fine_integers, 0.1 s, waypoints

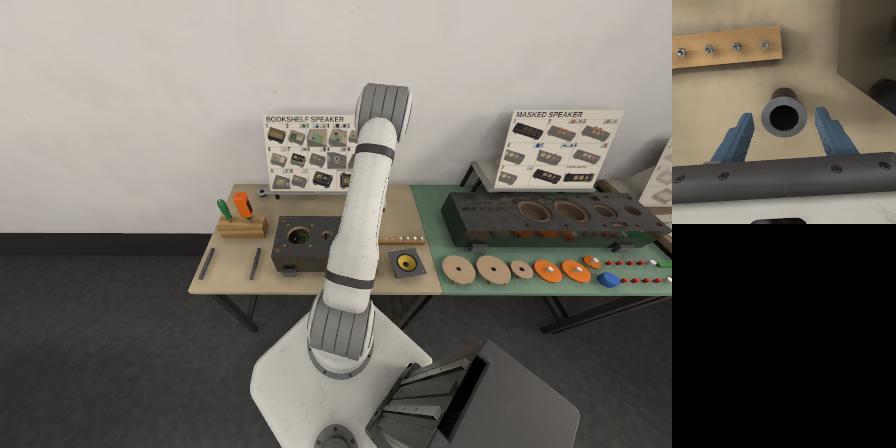R 322 -439 67, 0 -1 -100, 71 71 0, 64. Base. Head -45 51. Camera -22 97 806, 45 -44 -78, -70 -71 0
32207,-43921,6712,11970,29003,-63,6419,0,0,0,-7798,8920

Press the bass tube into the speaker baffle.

32209,-43912,6799,11942,28904,-38,2072,22,-1,1,-7665,8934
